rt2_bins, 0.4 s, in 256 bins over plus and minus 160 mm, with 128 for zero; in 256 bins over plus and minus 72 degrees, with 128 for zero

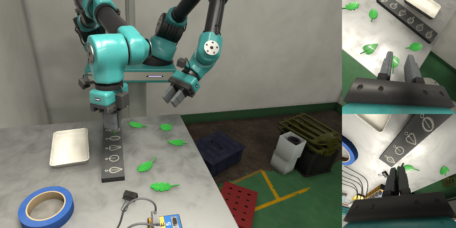R 841 -45 132, 10 2 -99, -84 53 -7, 5. L 657 138 105, 49 -65 -58, -80 -60 0, 28. Camera 1424 16 504, -85 14 -51, 13 99 5

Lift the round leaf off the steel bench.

0 161 119 91 110 110 139 255 123 142 96 132 130 131 179
